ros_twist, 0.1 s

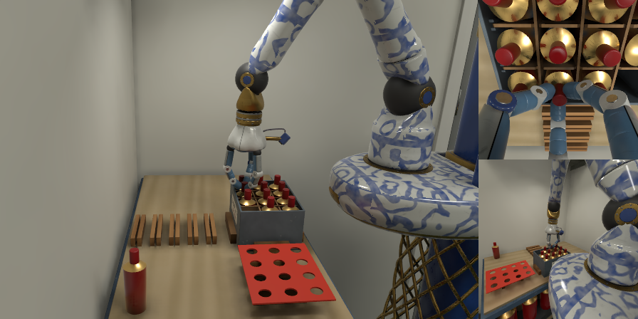R 430 -29 128, 2 0 -100, 50 87 1, 10, tips 0 -13 146, 13 7 146, -11 6 146. Base. Camera 583 880 485, -14 -94 -31, -99 14 4

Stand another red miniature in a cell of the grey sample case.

twist: {linear: {x: 0.000, y: 0.000, z: 0.000}, angular: {x: 0.00, y: 0.00, z: 0.00}}
gripper: {position: 0.000}
thumb: {thumb_x: 0.000, thumb_y: 0.000, thumb_z: 0.000}
index: {index_x: 0.000, index_y: 0.000, index_z: 0.000}
middle: {middle_x: 0.000, middle_y: 0.000, middle_z: 0.000}
cmd_vel: {linear: {x: 0.000, y: 0.000}, angular: {z: 0.00}}
